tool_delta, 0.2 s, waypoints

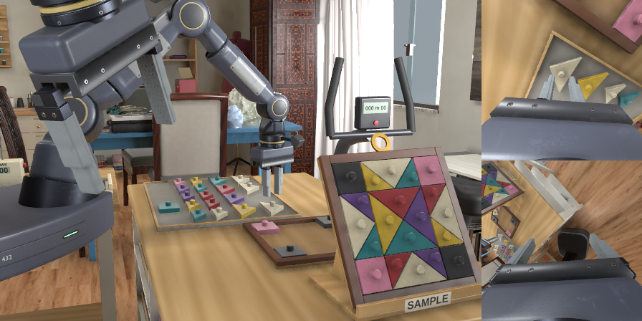R -104 72 464, 19 92 34, -41 39 -82, 110. L 81 335 1302, 0 100 1, -79 0 -61, 28. Base. Camera 1197, 0 19 98, 100 1 0

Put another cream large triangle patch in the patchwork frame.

R500500500500500500500 L501499518500500501500 B500500499
